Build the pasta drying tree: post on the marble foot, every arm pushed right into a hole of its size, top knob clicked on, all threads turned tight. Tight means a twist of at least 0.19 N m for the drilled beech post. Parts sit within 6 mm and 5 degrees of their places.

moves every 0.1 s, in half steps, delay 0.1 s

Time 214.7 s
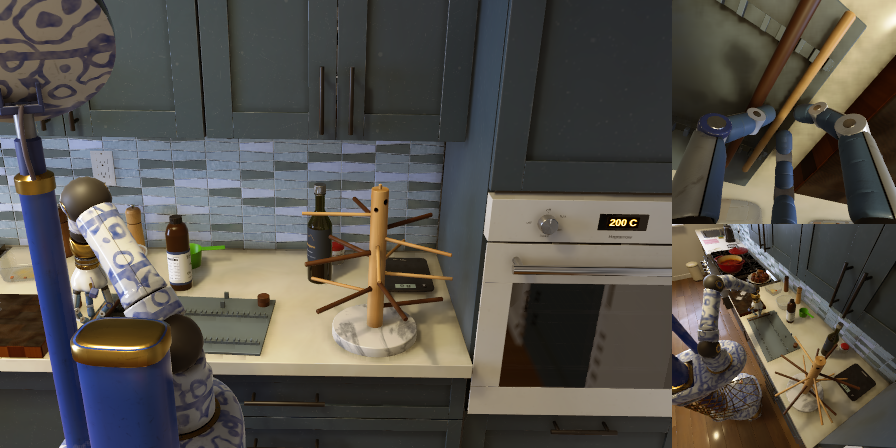C522 R342716614494600500400494505023t500482646i517510647m483510647e375610551

hold
Rt500505500i495497500m505497500
Rt500500499i495497500m505497500
Rt500500499i495497499m505497499
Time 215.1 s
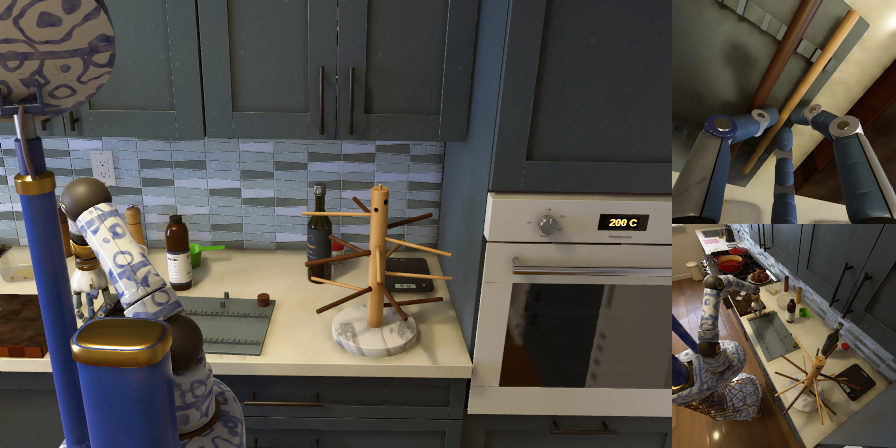C522 R342716614494600500400494505012t500486647i512508648m488507648e375610551

Ri494496499m506496499
Ri494496499m506496499
Rt500501500i495496499m505496499
Rt500502500i497497498m503497498
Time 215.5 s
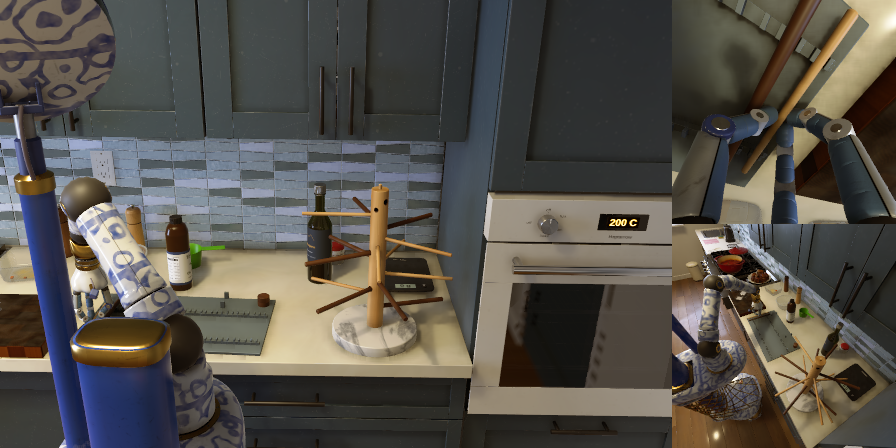C522 R342716614494600500400494505008t500484647i507506648m492506648e375610551

Rt500506498i494494495m506495495
Rt500506497i493494495m507494495
Rt500507497i492494495m508494495
R500494500
